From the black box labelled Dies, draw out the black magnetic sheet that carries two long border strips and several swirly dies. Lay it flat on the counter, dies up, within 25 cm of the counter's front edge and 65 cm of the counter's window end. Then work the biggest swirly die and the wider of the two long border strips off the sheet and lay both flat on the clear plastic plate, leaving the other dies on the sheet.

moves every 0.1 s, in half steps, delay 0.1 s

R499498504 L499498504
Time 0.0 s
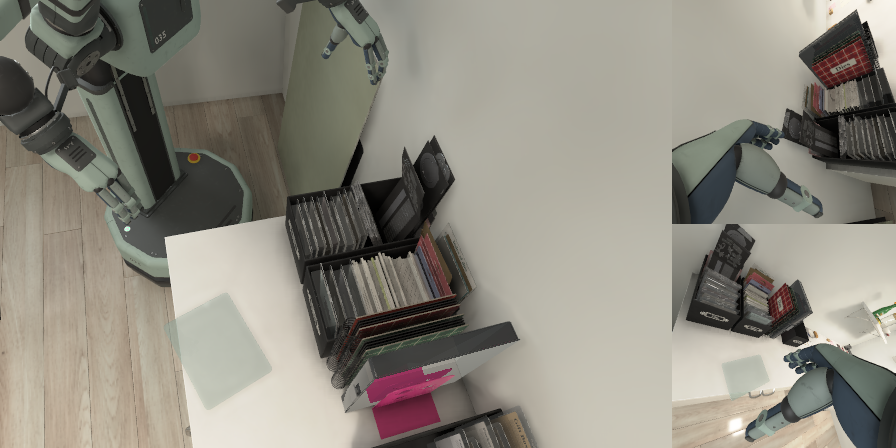C560 R440669353500600499587500451081t513490603i518589604m503590605r489590602e428606422 L531655416500600500413500550081t513510603i518411604m503411605r489410602e473613492

hold
Ri501500500r500491501
Rm501500500r500464495
Ri502500500m502500500r502446473
Rr502455456
Rr502478460
Rr501496477
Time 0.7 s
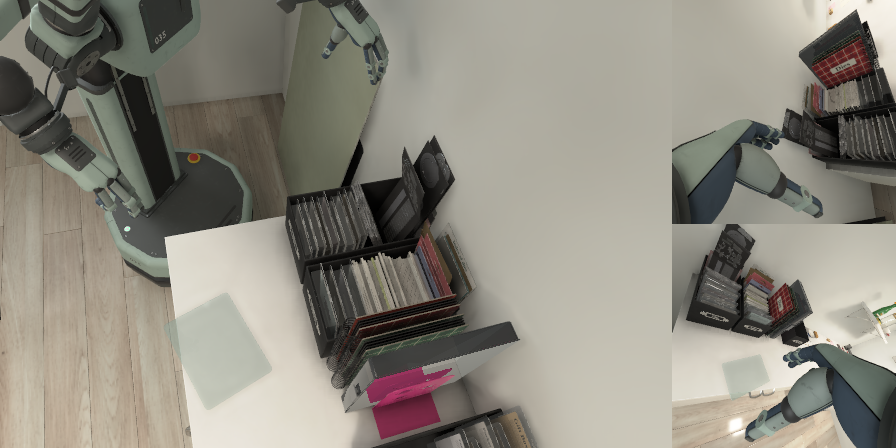C560 R440669353500600499587500451081t513490603i520589604m505590605r491534570e428606422 L531655416500600500413499550081t513510603i518411604m503411605r489410602e473613492

hold
Ri500499501r500501497
R503508503500496500500t500503501i500494501m500496500 L498500506
R508522501500488500500t500507501i500490501m500493500r500500499e488498487 L496500509
R513542501500480500500t500510501i500489500m500490500e485500473 L492500516
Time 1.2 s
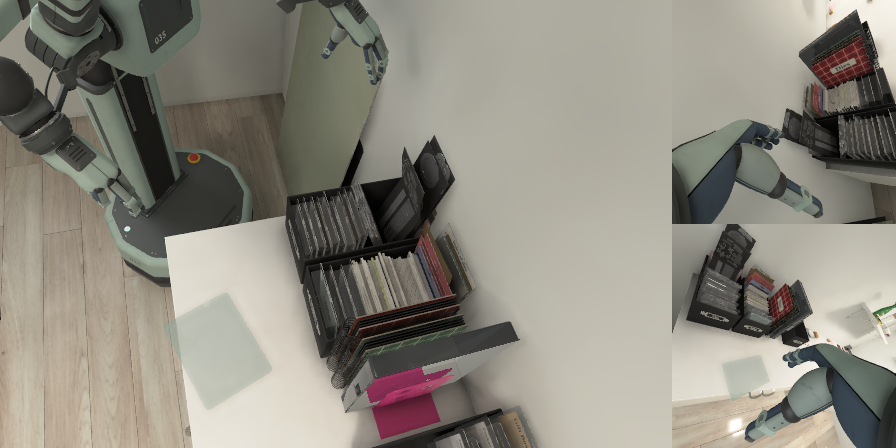C560 R440670353500600499588500453081t513491604i520584606m505588605r491534556e427606421 L530655417500600500413500550081t513510603i518411604m503411605r489410602e473612493

R515558500498472499500t500506500m500489500e497512454 L487500523
R520570499499466497500t500505500i500500499m500495500e505522439 L484498530
R522574498501464498500t500505500i500499500m500496500e493520437 L479498537
R522576498500464500500t500512501i500494500m500496500r500500499e491522436 L474498544
R522576498500464500500t500502500i500499500m500498500r500500501 L470500548
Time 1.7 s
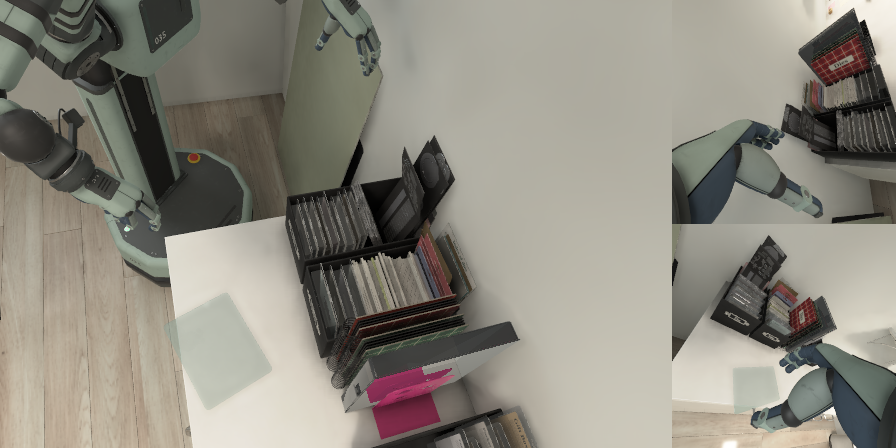C560 R445686352501600500597499477064t513500604i520577605m505577605r492534555e426609410 L527655422500600500413500550081t513510603i518411604m503411605r489410602e471608500

R522576498500464500500t500506500i500497500m500497500r500501500e499538433 L468500554
R522576498499464497500t500497500i500503500m500501500r500500501e493540435 L466500558
R522576498499464497500e500546435 L464500559e504486562
R522574498500464500500 L464500559e518492563
R522574498500464500500 L466500560e521498560
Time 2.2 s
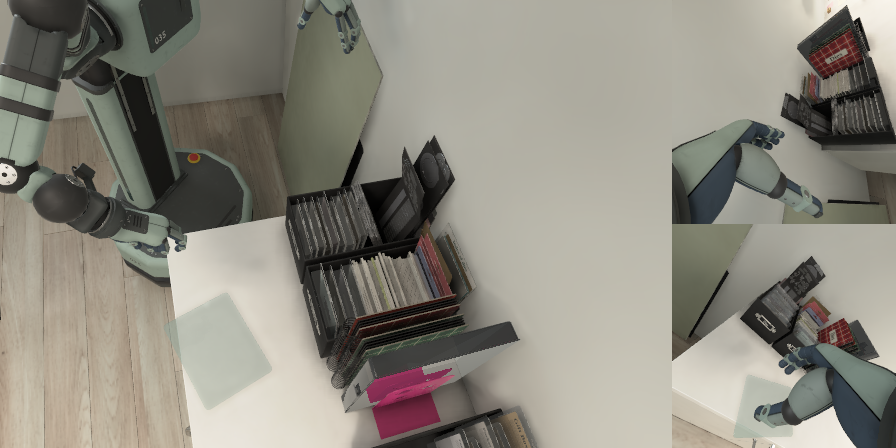C560 R452710350501600500599499515059t513504605i520575605m505575605r492534556e426622389 L517655438500600500413500550081t513510603i518411604m503411605r489410602e470602519

R522576498501464498500 L466500558e520502557
R522576498501464498500e499564448 L467498556e520504553
R520576497498464499500e498566452 L468498554e517504550
R520576497498464499500 L470498548e515506543
R522576498500464500500 L472500543e518508535
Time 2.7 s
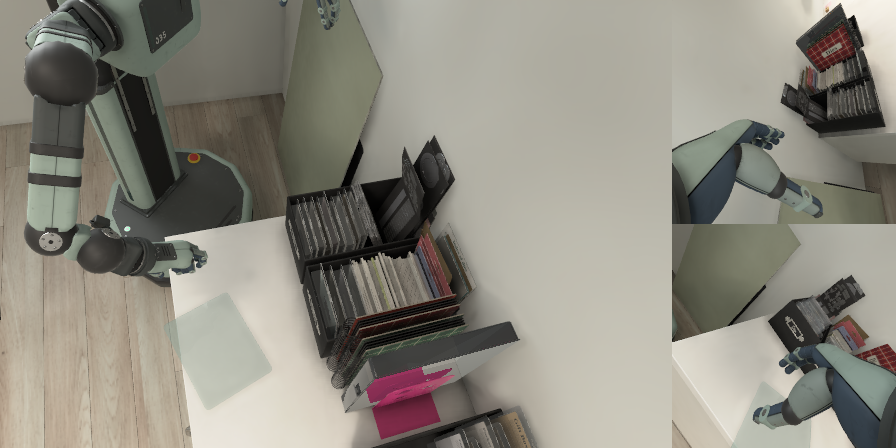C560 R458729349501600501589498545060t513503605i520576605m505575605r492534556e427637378 L509655451500600500413500550081t513510603i518411604m503411605r489410602e474603532

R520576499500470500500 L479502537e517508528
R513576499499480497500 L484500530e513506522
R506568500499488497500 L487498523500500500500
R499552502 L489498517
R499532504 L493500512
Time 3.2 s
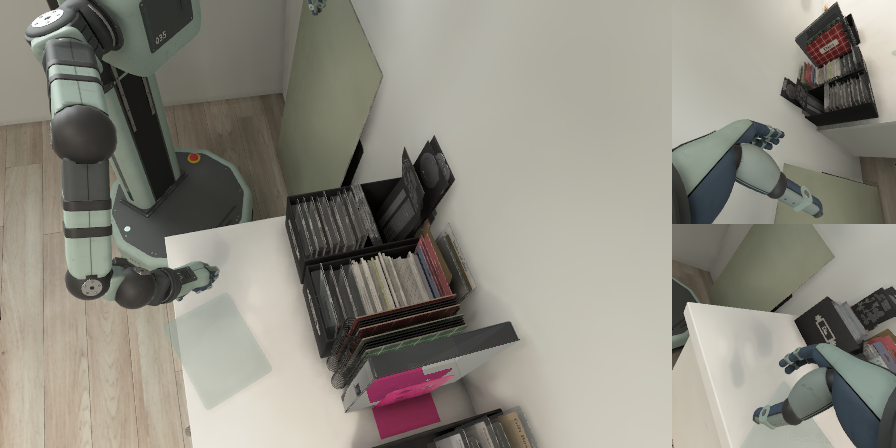C560 R463750348502600502576498565060t513503605i520576605m505575605r492534556e430658370 L504655459500600500413500549081t513510603i518411604m503411605r489410602e477604540

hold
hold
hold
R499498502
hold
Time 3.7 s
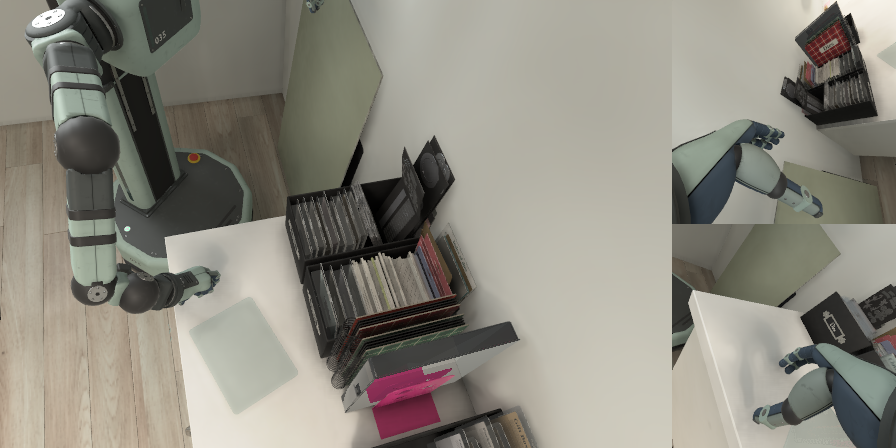C560 R463754348502600501576498565060t513503605i520576605m505575605r492534556e430661369 L504655461500600500413500549081t513510603i518411604m503411605r489410602e477604541

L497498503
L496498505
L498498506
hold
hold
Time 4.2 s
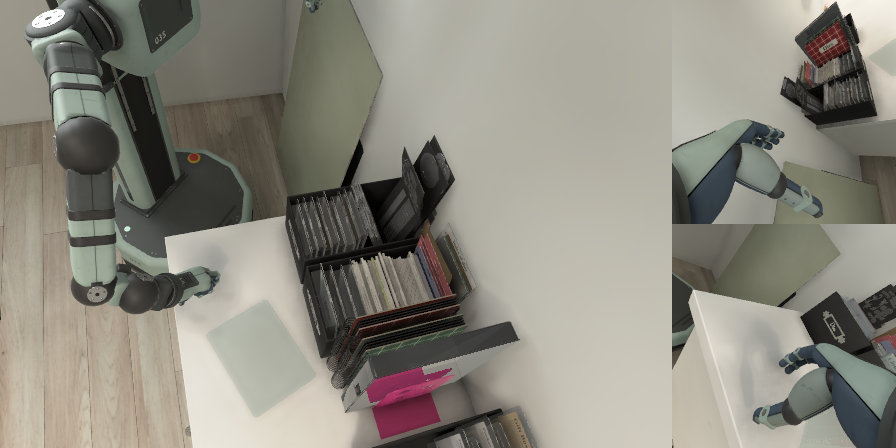C560 R463754348502600501576498565060t513503605i520576605m505575605r492534556e430661369 L503655461500600500413500549081t513510603i518411604m503411605r489410602e477604541

R500494504t500498500
R508480507499502497500t500501500i500496500m500496500
R519460512496504494500t500505500i500493500m500493500
R532436517493506491500t500509500i500490500m500490500
R542416523490506487500t500509500i500489500m500489500
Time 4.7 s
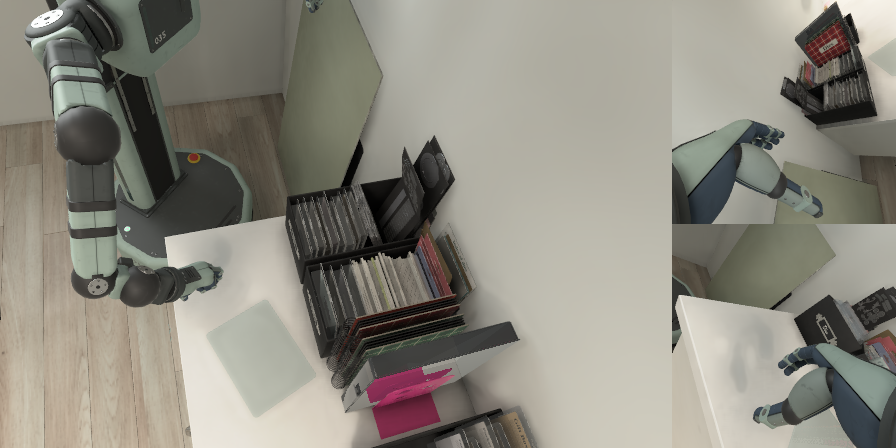C560 R467746350506600498577496563050t513507605i520569605m505569605r492534556e432653372 L503655461500600500413500549081t513510603i518411604m503411605r489410602e477604541

R548406525491508486500t500509500i500489500m500489500
R549404524491508486500t500509500i500495500m500495500
R547406523491508486500t500502500i500499500m500499500
R549406524491508486500t501510498i500493499m500494498r500500499
R552406527489510485500t500501500i500498500m500498500
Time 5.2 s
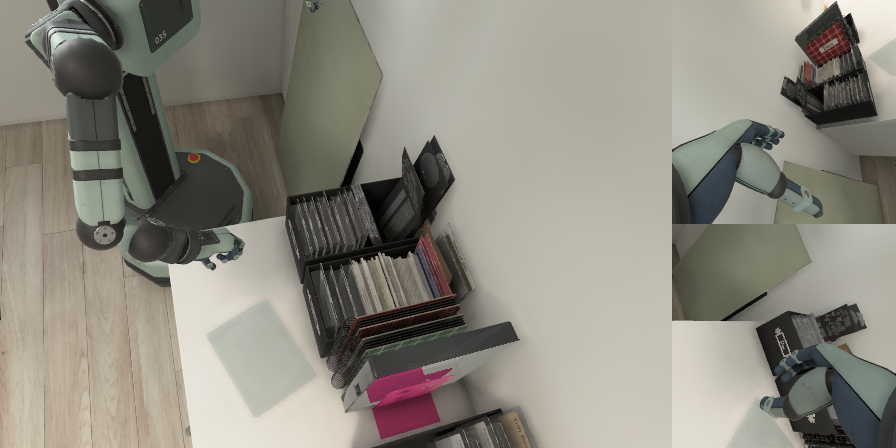C560 R479723355518598489581491558032t513516605i520561605m505561605r492534556e434636382 L503655461500600500413500549081t513510603i518411604m503411605r489410602e477604541

R557412529489510485500t500504499m500499500
R565420532491508486500t499500500
R572426535491508486500
R580436536491508486500
R586446538490508487500r500500501
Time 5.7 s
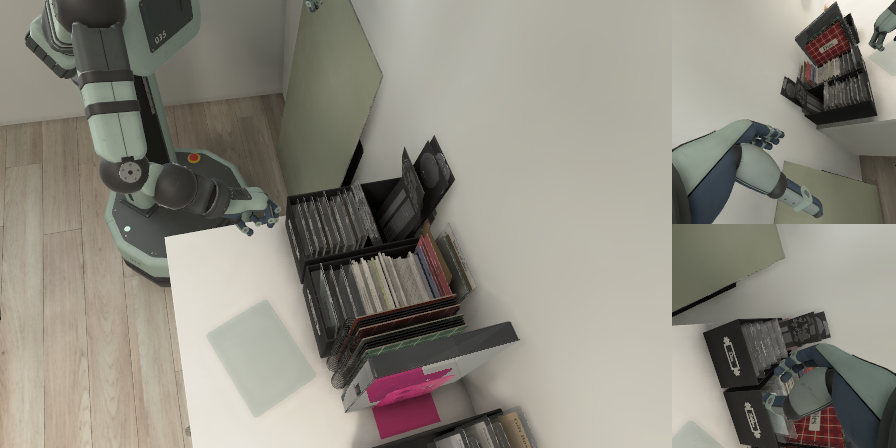C560 R500700364531592477584485552026t512520604i520558605m505559605r492534555e437619401 L503655461500600500413500549081t513510603i518411604m503411605r489410602e477604541

R590456540490506487500
R593458543491506486500
R591462542493508486500
R592462540492508488500
R592464540490506487500
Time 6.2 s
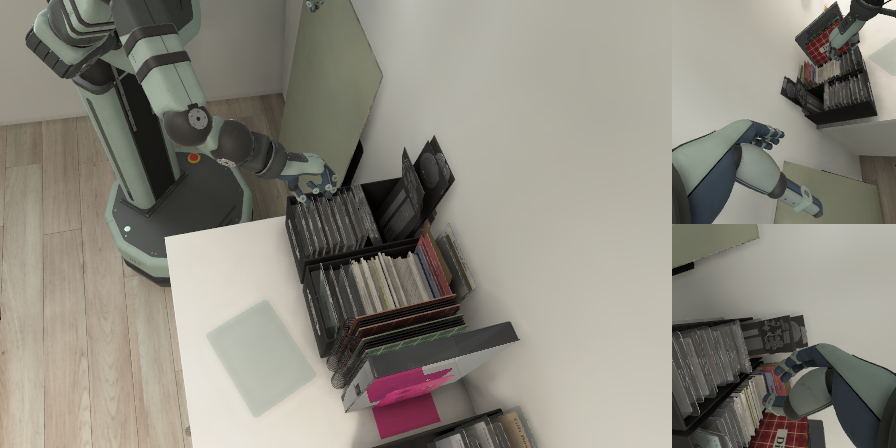C560 R523689373539587469585479548026t512520604i520558605m505559605r492534556e443618412 L503655461500600500413500549081t513510603i518411604m503411605r489410602e477604541

R591464542491506486500
R592464540491508486500
R592468539492508488500
R588482533493506491500e533530509
R583498524495504491500e535540494
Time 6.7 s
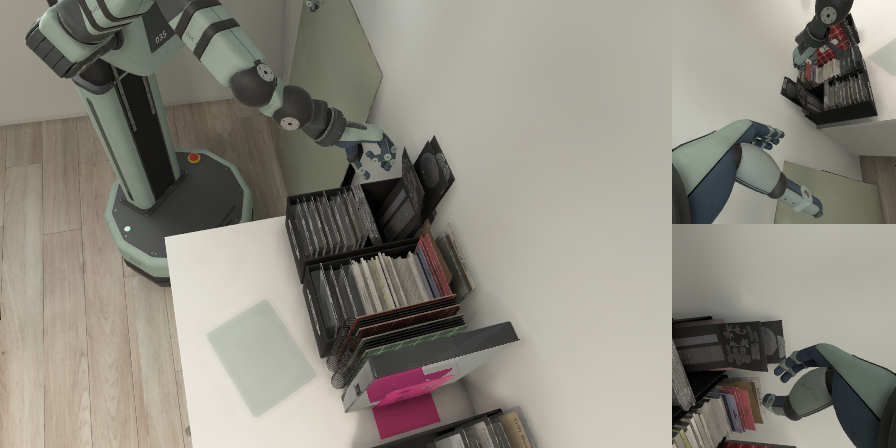C560 R549680384546579459586473544026t512520604i520558605m505559605r492534556e452622423 L503655461500600500413500549081t513510603i518411604m503411605r489410602e477604541

R575518512
R566532507
R551532501498500499500
R537526499
R517512500
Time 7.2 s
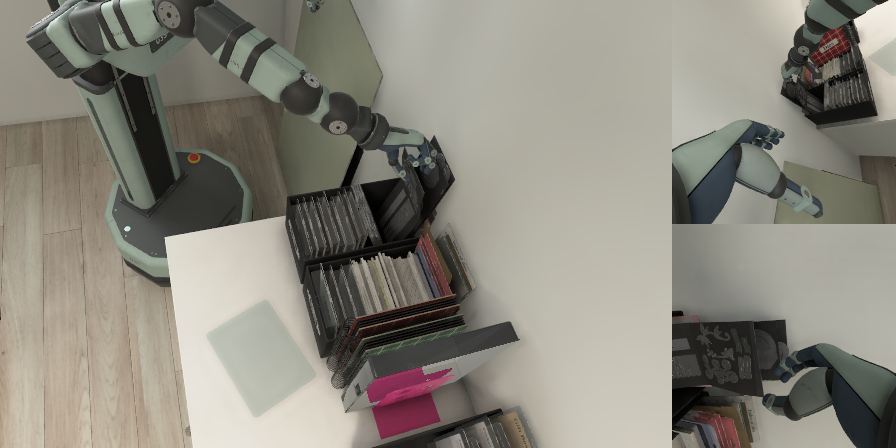C560 R568686386547577457586472544026t512520604i520558605m505559605r492534556e462635420 L504655461500600500413500549081t513510603i518411604m503411605r489410602e477605541

hold
hold
hold
hold
hold
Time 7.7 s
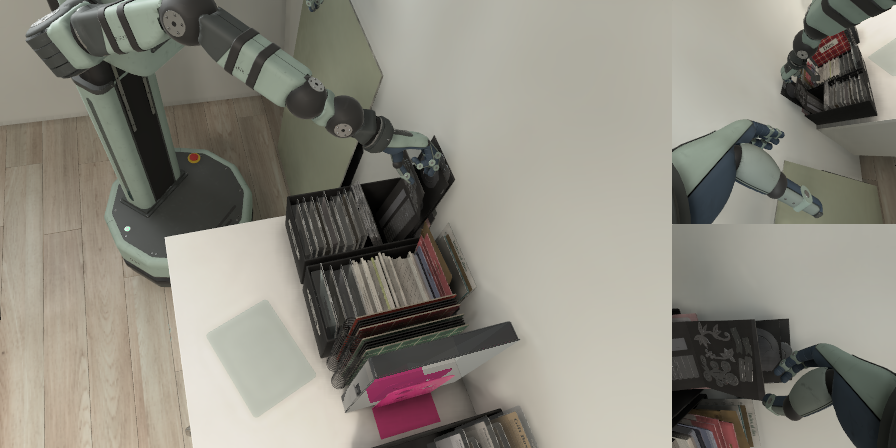C560 R569687386547577457585472544026t512520604i520558605m505559605r492534556e463638419 L503655461500600500413500549081t513510603i518411604m503411605r489410602e477605541

hold
hold
hold
R500512496
R504528491
R507534488
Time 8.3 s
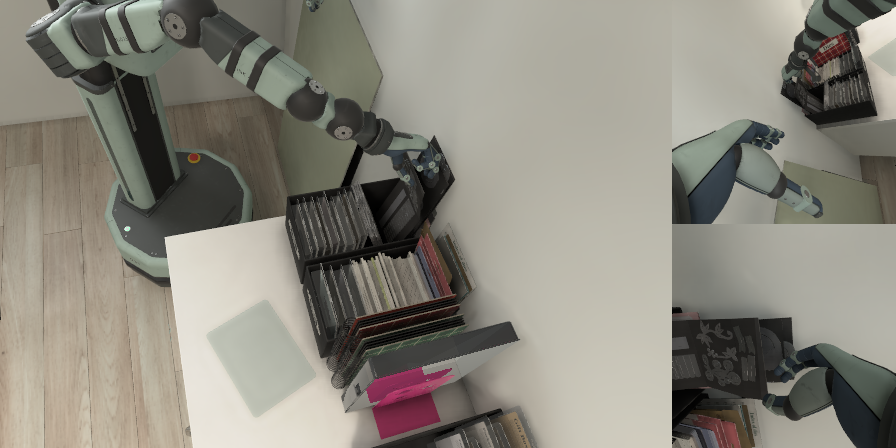C560 R569689386547577457585472544026t512520604i520558605m505559605r492534556e464639419 L503655461500600500413500549081t513510603i518411604m503411605r489410602e477605541

R506530490
R502518494
hold
hold
hold
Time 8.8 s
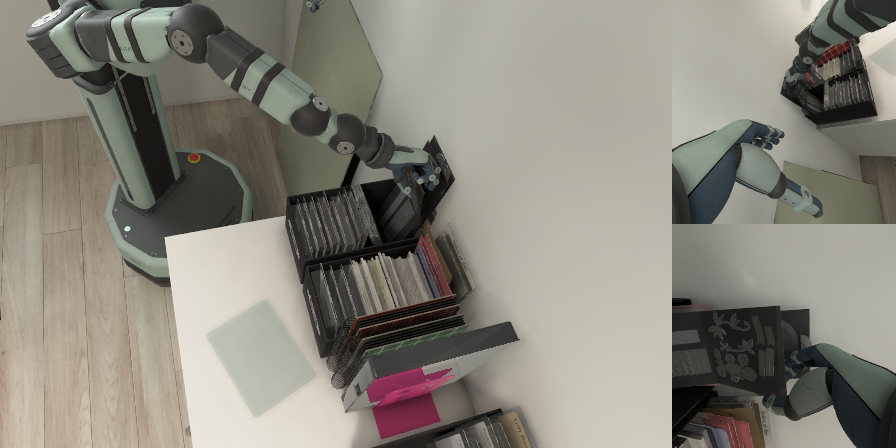C560 R571695384547577457585472544026t512520604i520558605m505559605r492534556e466644417 L503655461500600500413500549081t513510603i518411604m503411605r489410602e477605541

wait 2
Rt500503500i500496500m500497500
Rt500504500i500495500m500495500
Rt500504500i500495500
Rt500504500i500494500m500495500
Rt500503500i500494500m500495500
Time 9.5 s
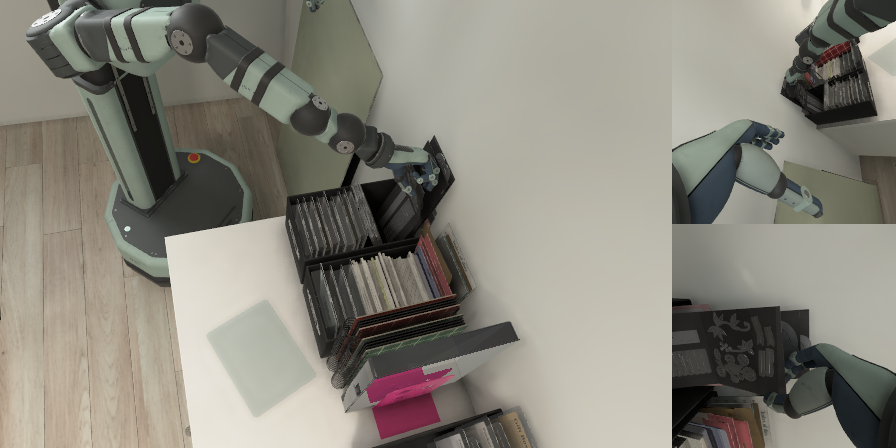C560 R571695384547577457585472544018t513523604i520554605m505555605r492534556e466644417 L503655461500600500413500549081t513510603i518411604m503411605r489410602e477605541

Rt500503500i500494500m500495500
Rt500504500i500494500m500495500
Rt500504500i500494500m500495500
Rt500504500i500494499m500495500
Rt500504500i500496499m500495500
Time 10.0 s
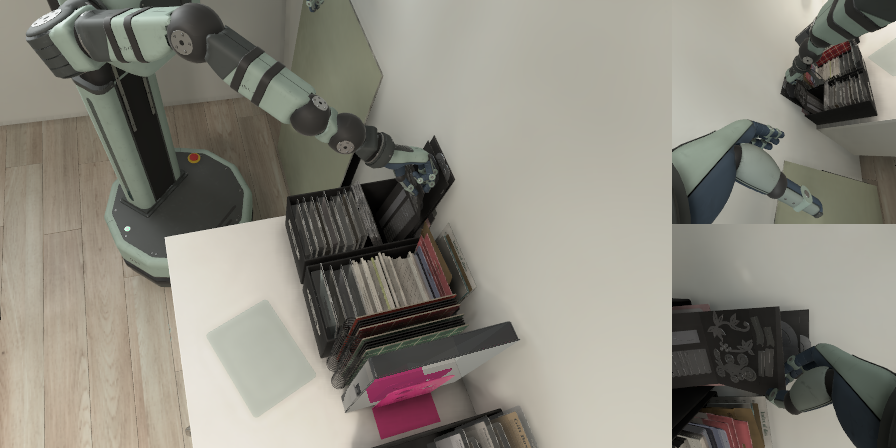C560 R571695384547577457585472544006t513528604i520546606m505548605r492534556e466644417 L503655461500600500413500549081t513510603i518411604m503411605r489410602e477605541

Rt500504500m500495500
Rt500501500m500500499
Rt500505498i499497499m500499498r500500499
Rt501509497i498494498m500498498r500500497
Rt501510496m500496498
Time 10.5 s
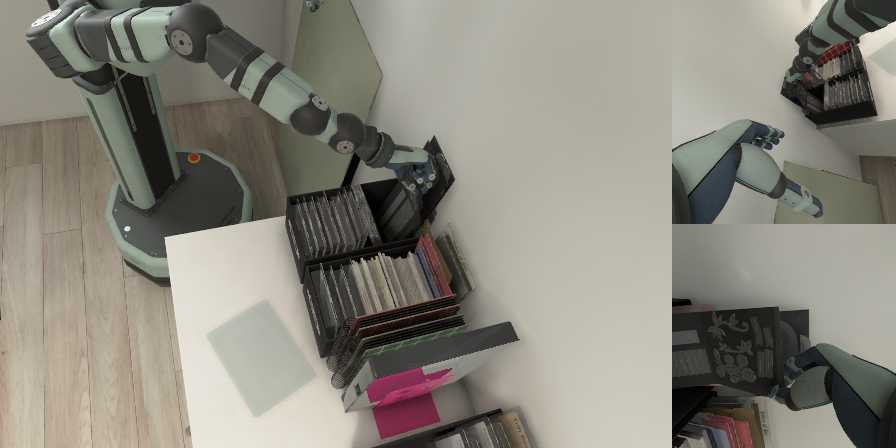C560 R571695384547577457585472544000t513532604i520543605m505543604r492534555e466644417 L503655461500600500413500549081t513510603i518411604m503411605r489410602e477605541

Ri498493497
Rr500500498
Rt501509497r500500498
Rr500500498
hold
Rr500500498
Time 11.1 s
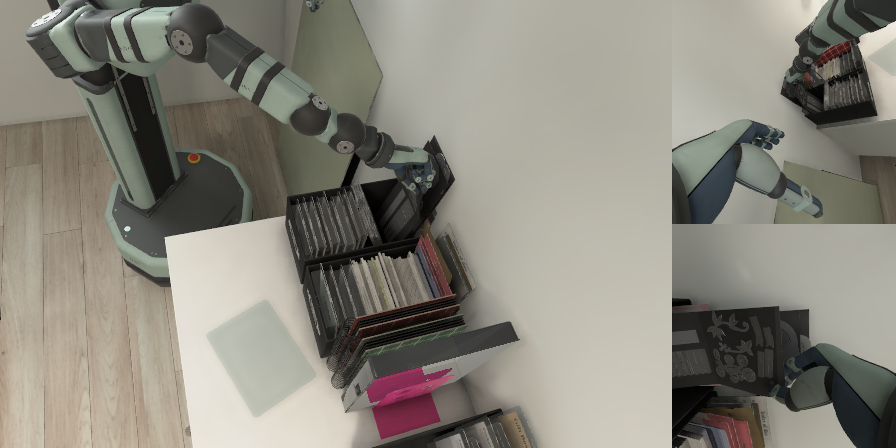C560 R571695384547577457585472544000t513532604i520542605m505542604r492534551e466644417 L503655461500600500413500549081t513510603i518411604m503411605r489410602e477605541

R497496503
hold
Rr500501498
hold
hold
R497480501
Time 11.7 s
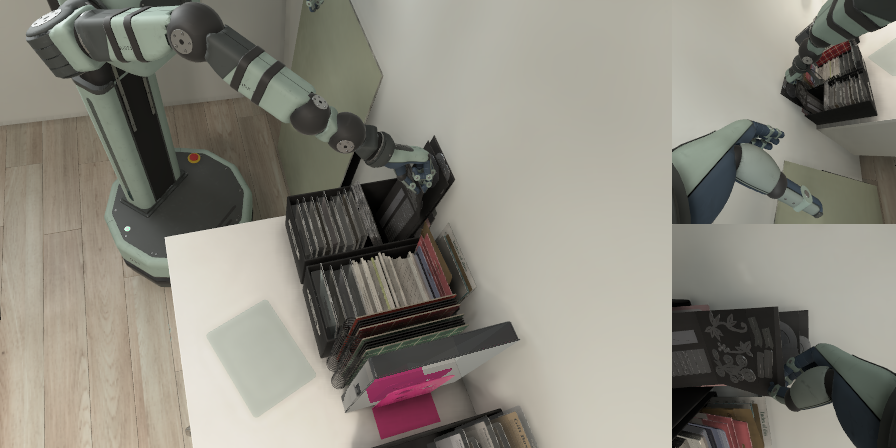C560 R571695384547577457585472544000t513532604i520542605m505542604r492535548e466644417 L503655461500600500413500549081t513510603i518411604m503411605r489410602e477605541

R497460501i499494498m499496499r500501499
R496442500
R493434502
R491422501
R488416502
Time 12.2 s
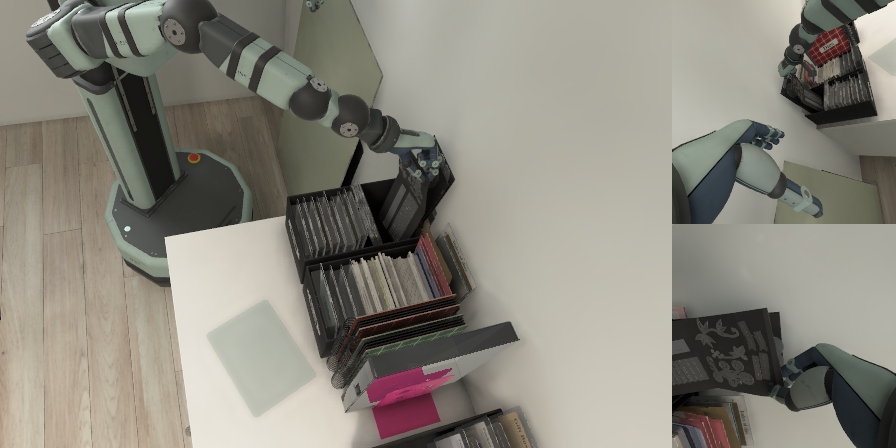C560 R571682384547577457585472544000t513532604i520541605m505542605r492536547e464640417 L503655461500600500413500549081t513510603i518411604m503411605r489410602e477605541

R485412505
R483406506
R481406505
R481412503
R484432502
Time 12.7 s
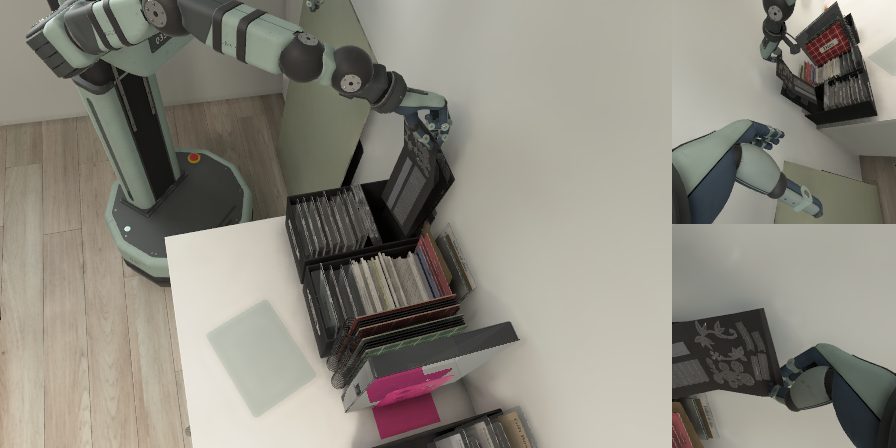C560 R567656385547577457585472544000t513532604i520541605m505542605r492536547e458631416 L503655461500600500413500549081t513510603i518411604m503411605r489410602e477605541

R487454501
R492476503
hold
hold
R496498500
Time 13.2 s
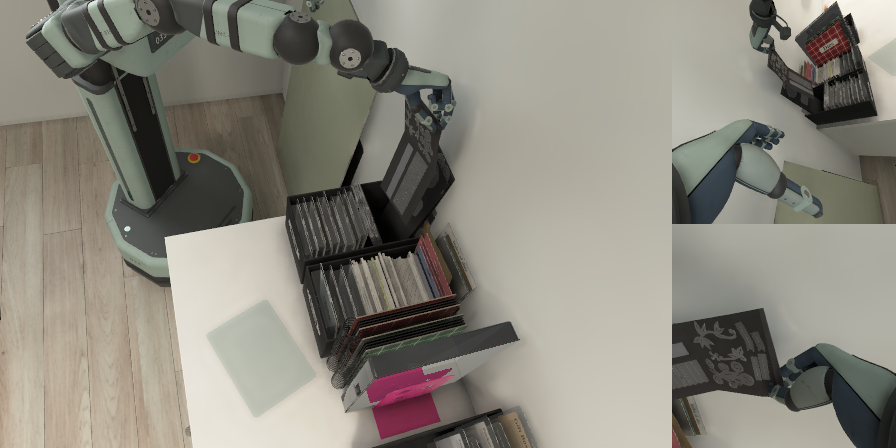C560 R566650385547577457585472544000t513532604i520541605m505542605r492536547e457630416 L503655461500600500413500549081t513510603i518411604m503411605r489410602e477605541

R494498500i498496498m500495497r500501500
R482498497504506500500
R468498494511512500500
R450494491514518501500
R436496488518524503500
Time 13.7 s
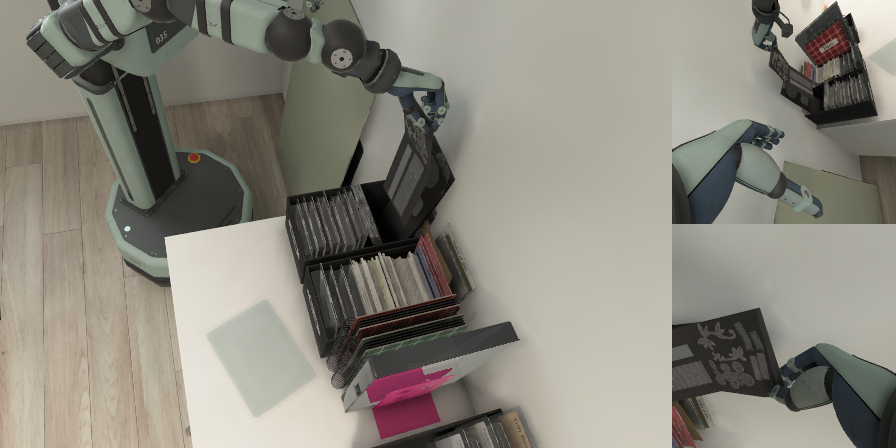C560 R560650383543580459589470535000t513532604i520541605m505542604r492536547e452623419 L504655461500600500413500549081t513510603i518411604m503411605r489410602e477605541

R429496485522528504500
R428496482524530505500
R428496480524530505500
R428498480525530503500
R428498482523530503500
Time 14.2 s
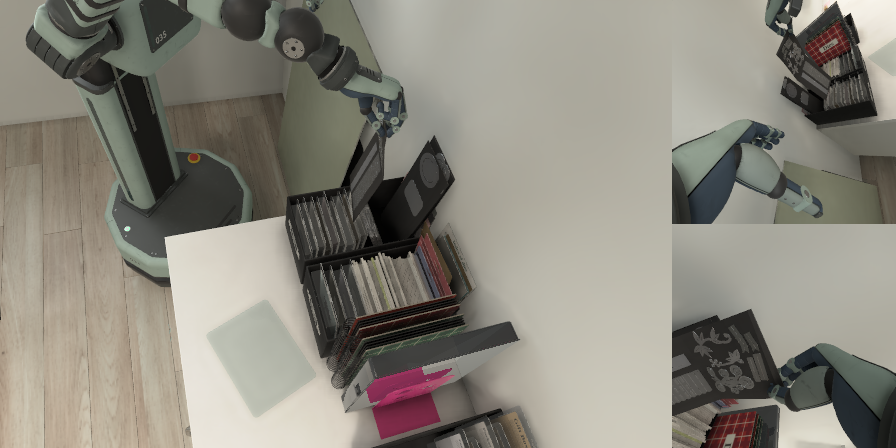C560 R540650378530589467595469503000t513532604i520541605m505542604r492536547e440612425 L503655461500600500413500549081t513510603i518411604m503411605r489410602e477605541

R428496482522530504500
R428494482524530505500
R429496483524530505500
R432500482522530504500
R436502483520530504500
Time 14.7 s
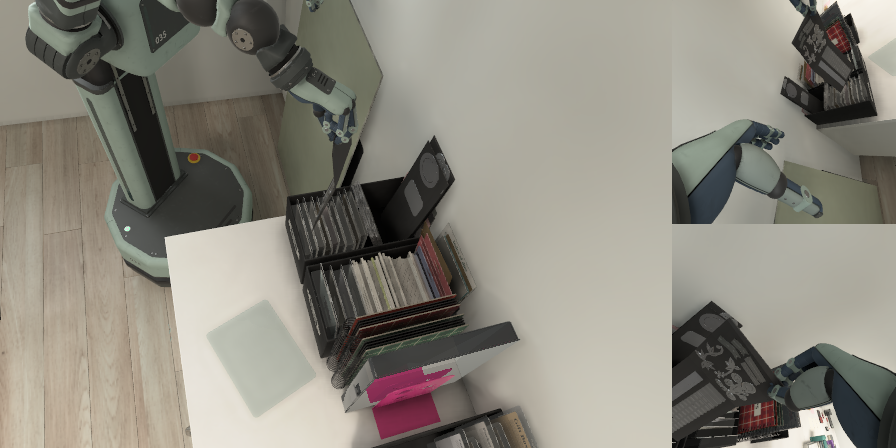C560 R521650373520596480592475470000t513532604i520541605m505541604r492536547e429606428 L503655461500600500413500549081t513510603i518411604m503411605r489410602e477605541

R440504483518532503500
R443504486516534504500
R449506488514536503500
R452510490514536503500
R455512489512536503500
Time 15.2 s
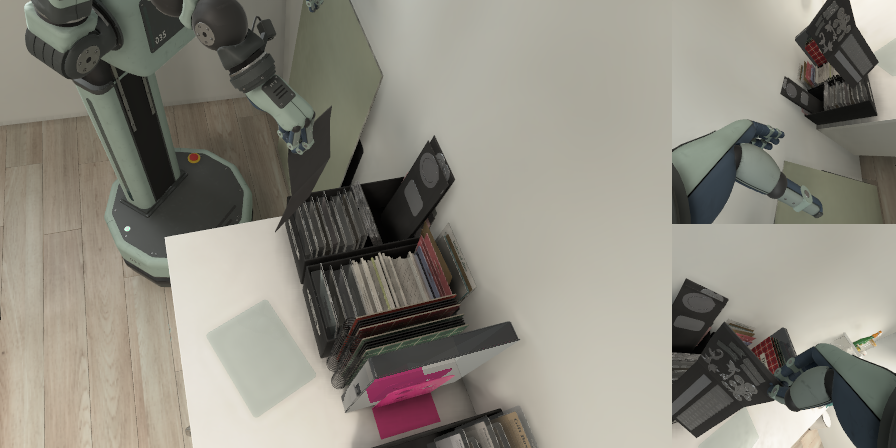C560 R508652370513599489579483442000t513532604i520541605m505541604r492536547e424604432 L503655461500600500413500549081t513510603i518411604m503411605r489410602e477605541

R457512489509534504500
R461514491509536504500
R462514492509536504500
R464514492509536506500
R467516491507536505500
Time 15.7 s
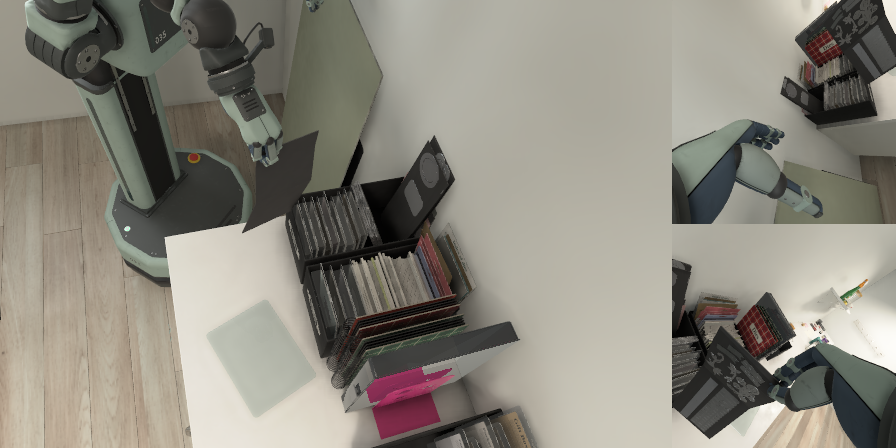C560 R497656367508600496556492417000t513532604i520541605m505541604r492536547e423603437 L503655461500600500413500549081t513510603i518411604m503411605r489410602e477605541

R467518491507538505500
R466516493507536503500
R466516493507536503500
R467516491507536503500
R467516491507536503500
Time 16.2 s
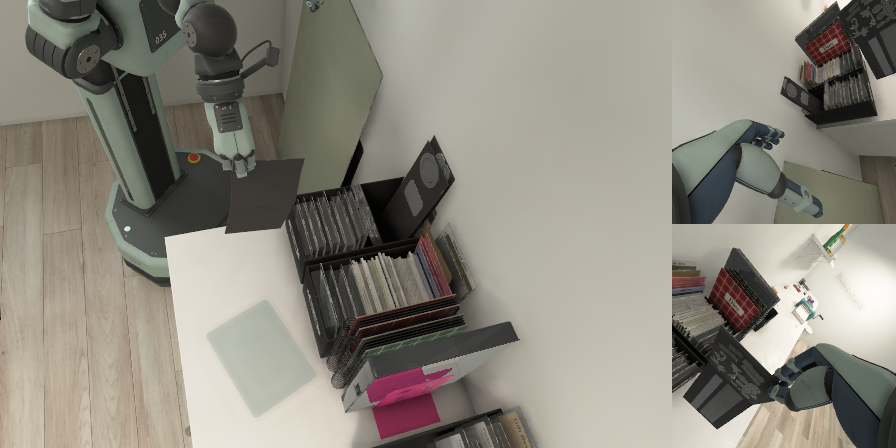C560 R488661364504600501524500403000t513532604i520542605m505541604r492536547e427604439 L503655461500600500413500549081t513510603i518411604m503411605r489410602e477605541

R469518492509536504500
R470520495510536502500
R472520495509536499500
R474520496510536497500
R474522496510536497500
